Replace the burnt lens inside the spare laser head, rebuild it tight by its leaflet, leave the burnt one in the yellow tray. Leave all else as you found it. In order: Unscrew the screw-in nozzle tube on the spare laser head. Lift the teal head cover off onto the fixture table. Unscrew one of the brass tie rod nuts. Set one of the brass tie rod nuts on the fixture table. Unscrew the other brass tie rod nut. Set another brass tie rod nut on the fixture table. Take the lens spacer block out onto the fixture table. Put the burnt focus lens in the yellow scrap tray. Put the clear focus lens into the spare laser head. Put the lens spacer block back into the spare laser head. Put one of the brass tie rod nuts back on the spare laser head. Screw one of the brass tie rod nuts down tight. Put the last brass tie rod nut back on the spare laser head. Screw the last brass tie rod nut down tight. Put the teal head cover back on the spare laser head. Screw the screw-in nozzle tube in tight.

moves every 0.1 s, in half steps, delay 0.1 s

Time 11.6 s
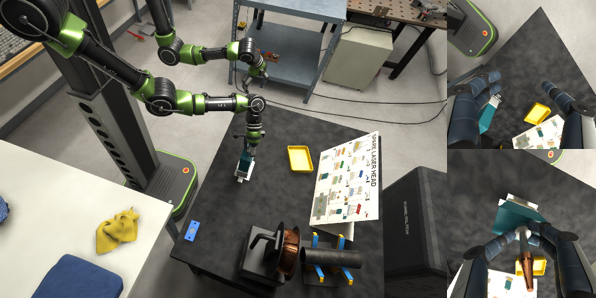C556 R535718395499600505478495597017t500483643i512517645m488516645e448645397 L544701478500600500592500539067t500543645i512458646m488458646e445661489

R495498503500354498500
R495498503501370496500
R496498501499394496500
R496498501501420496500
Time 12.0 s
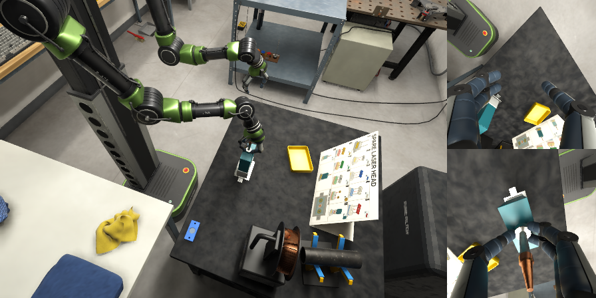C556 R535718395495600502412495548017t500483644i512517645m488516645e436652393 L544701478500600500592500539067t500543645i512458646m488458646e445661489

R496498499501446496500i500478490m500479491
R496498499500470498500
R496498499500486498500
hold
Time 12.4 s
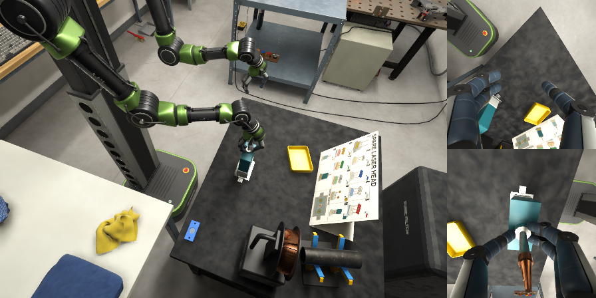C556 R535718395497600500401497512017t500483644i512517645m488516645e433654391 L544701478500600500592500539067t500543645i512458646m488458646e445661489

hold
hold
Rt500522490i500482492m500483493
R494496499t500509497i500493498m500493498
R494494499t500499500i500501500m500501500
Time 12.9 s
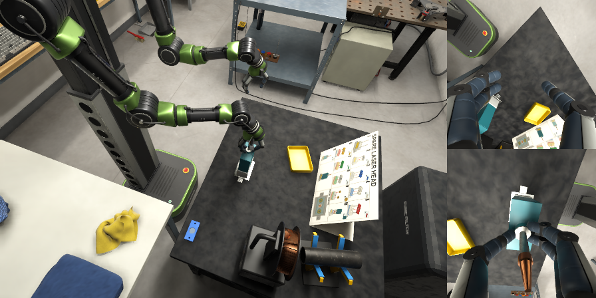C556 R535718395497600500401497510018t500482644i512517645m488516645e433654391 L544701478500600500592500539067t500543645i512458646m488458646e445661489

R496492499500504500500t500498500i500502500m500502500
R496492497500528500500t500498500i500503500m500503500
R496492497500556500500t500499499i500503500m500503500
R496494499500592500500
